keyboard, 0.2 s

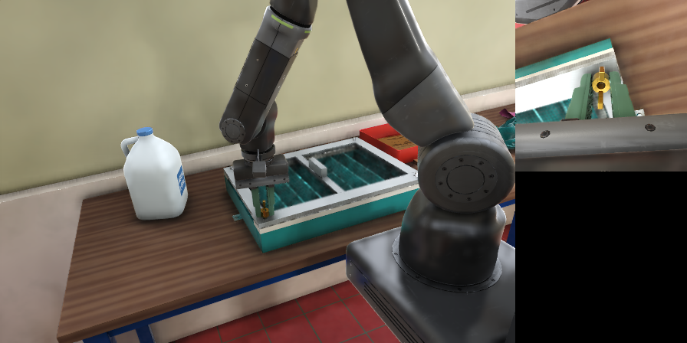R -25 435 670, 0 100 0, -99 0 -11, 18. Base. Camera 533, -4 45 89, 100 9 0

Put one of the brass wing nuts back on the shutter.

> f4 x18
